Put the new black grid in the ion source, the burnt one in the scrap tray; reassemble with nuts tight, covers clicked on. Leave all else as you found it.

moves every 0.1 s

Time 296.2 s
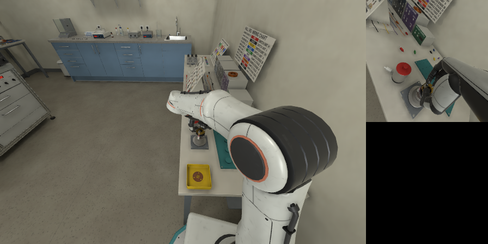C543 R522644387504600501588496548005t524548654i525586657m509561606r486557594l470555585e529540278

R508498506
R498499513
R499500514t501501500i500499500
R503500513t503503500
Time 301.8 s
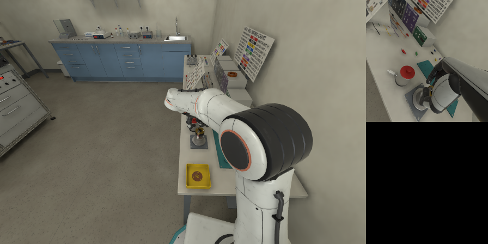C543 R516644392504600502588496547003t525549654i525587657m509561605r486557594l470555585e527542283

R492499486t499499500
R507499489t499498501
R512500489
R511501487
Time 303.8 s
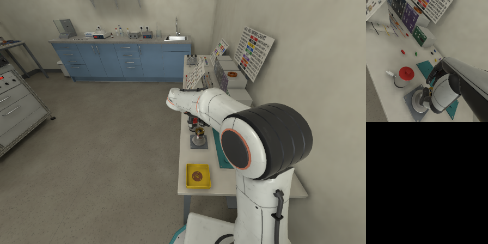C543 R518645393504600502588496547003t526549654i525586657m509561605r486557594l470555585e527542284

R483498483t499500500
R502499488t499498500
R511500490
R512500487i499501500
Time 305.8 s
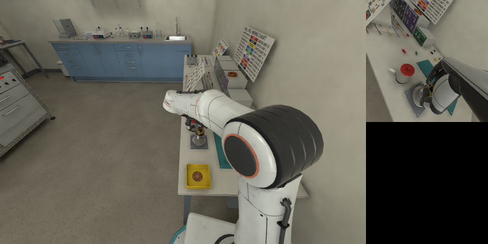C543 R517644390504600503587495549005t524547654i526585656m509561605r486557594l470555585e527541280

R511502482
R512502481
R518503487
R523503493i497501500
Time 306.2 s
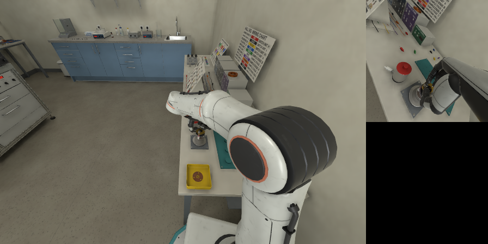C543 R522645387504600501588496548005t524547654i525587657m509561606r486557594l470555585e529540278

R511499506
R499499512i500499500
R498501513
R502500513t503502500
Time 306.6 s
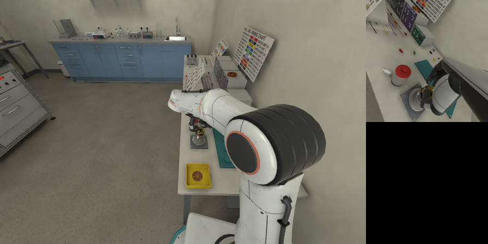C543 R522644392504600502588496548009t521543655i525587657m509561605r486557594l470555585e529541281

R504499512
R502500509t504506499
R490500498t502507498
R480500487
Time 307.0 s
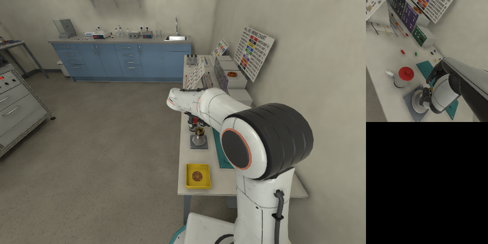C543 R519645393504600502588496547004t526549654i525586657m509561605r486557594l470555585e527542283

R487499485t499500500
R501499487t499498500
R507499489
R507500486t499499500i500499499
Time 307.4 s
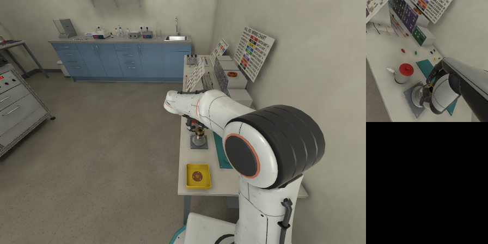C543 R518645389504600502588495548006t525548654i525588658m509561606r486557594l470555585e527541280

R506500484
R506500488i500496498
R509500500
R513499510
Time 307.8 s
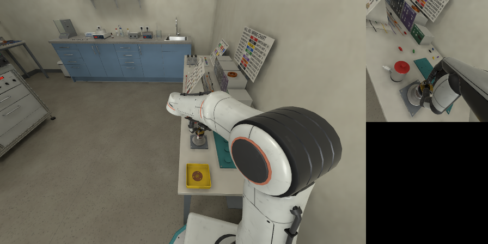C543 R521645387504600502588495548005t524547654i525586656m509561605r486557594l470555585e529539278

R508499513
R500500511i500500501
R499499511
R503499512t503502500
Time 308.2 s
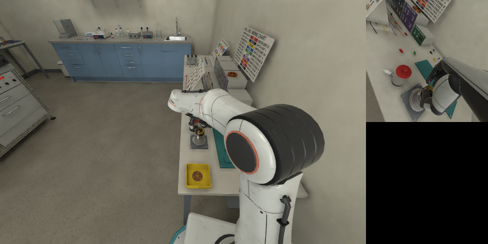C543 R522645392504600502588496547009t522543655i525586657m509561605r486557594l470555585e528541282

R504499511t503504499
R501500508
R490499498t501506498
R480499487
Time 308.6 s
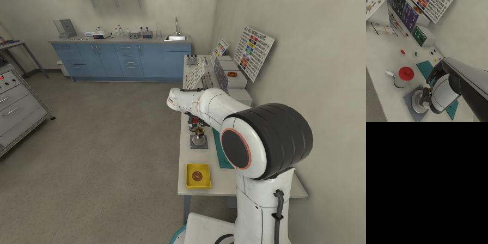C543 R519645393504600502588496547004t526549654i525586657m509561605r486557594l470555585e527542284

R487499485t499500500
R501499487
R507499488t499498501
R508499485i499500499
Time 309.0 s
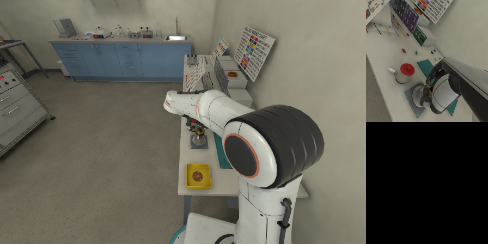C543 R517645390504600503587495549005t525548655i526586658m509561605r486557594l470555585e528541280

R509499482
R511500481i499499498
R515500489
R520500497i499496498
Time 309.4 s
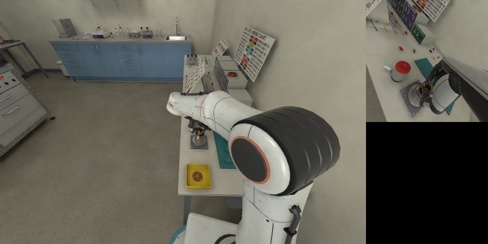C543 R522645387504600502588496548006t525547655i525587656m509561606r486557594l470555585e529539278

R509497510i499498499
R499500513i500499500
R498500512
R502500512
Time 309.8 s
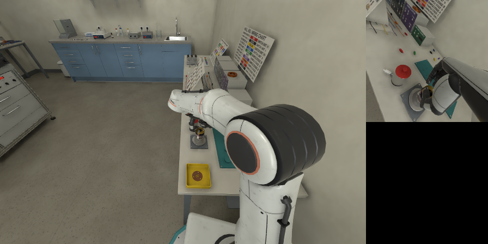C543 R522645392504600502588496548009t523543656i525586656m509561605r486557594l470555585e529541281

R504499512t503504498
R501500508t502506498
R490499498t501507497
R480499488t500503499
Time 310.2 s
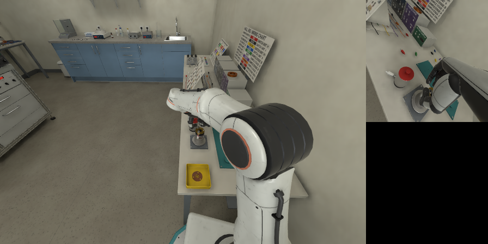C543 R519645393504600502588496547004t525549654i525586656m509561605r486557594l470555585e527542284

R488499485t499500500
R501499487t499498501
R507499488
R507500486i499500500
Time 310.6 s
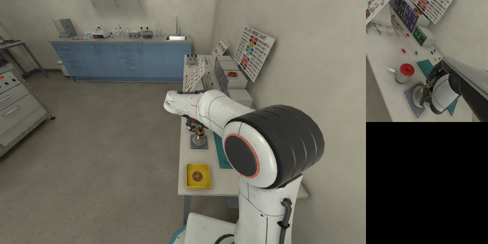C543 R517644390504600503587495549005t524548654i526586657m509561605r486557594l470555585e528541280

hold
R506500487
hold
Ri498498499
R507501487
